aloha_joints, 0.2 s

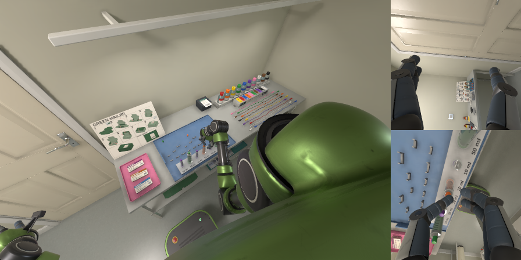R joints 28 -2 117 29 -90 133, 442 -358 150, -4 -3 -100, -90 -43 5, 13, tips 0 -13 144, 12 17 147, -12 17 147. L joints 34 -12 142 0 -80 0, 463 485 388, 83 56 0, 0 0 -100, 126, tips 0 75 145, 12 -74 147, -12 -74 147. Torso joints 750. Base. Head -33 52. Camera 89 -38 900, 52 -34 -78, -55 -84 0
[0.600, -0.216, 2.486, 0.006, -1.397, -0.004, 1.00, 0.000, 0.075, 0.145, 0.012, -0.074, 0.147, -0.012, -0.074, 0.147, 0.485, -0.040, 2.043, 0.499, -1.569, 2.323, 0.10, 0.000, -0.013, 0.144, 0.012, 0.017, 0.147, -0.012, 0.017, 0.147, 0.750, 0.000, 0.000, 0.000, -0.579, 0.901]

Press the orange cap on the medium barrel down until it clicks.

[0.591, -0.209, 2.486, -0.002, -1.405, 0.002, 1.00, 0.000, 0.075, 0.145, 0.012, -0.074, 0.147, -0.012, -0.074, 0.147, 0.478, -0.043, 2.001, 0.485, -1.550, 2.315, 0.32, 0.000, -0.041, 0.150, 0.012, 0.017, 0.147, -0.012, 0.017, 0.147, 0.748, 0.000, 0.000, 0.000, -0.579, 0.901]
